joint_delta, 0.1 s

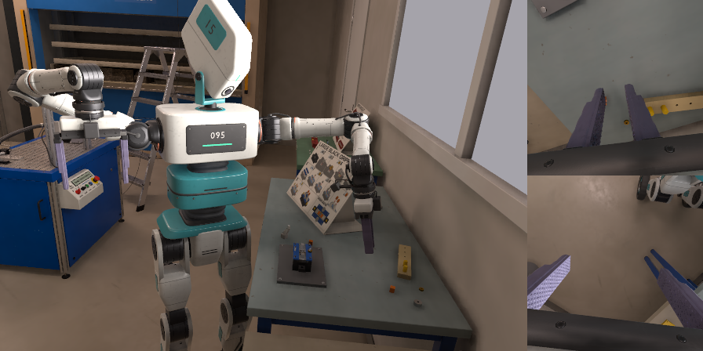R joints 17 118 11 121 -52 99 -148, 283 -370 325, 0 0 -100, 0 100 0, 128. L joints 106 57 -113 98 -97 78 -94, 517 367 114, 17 17 -97, -71 71 0, 30. Torso joints 404. Base. Camera 1260 -378 678, -84 42 -33, 43 90 6

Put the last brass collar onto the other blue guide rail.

R499501500500500500500500 L462489509369498445335500 B500500500
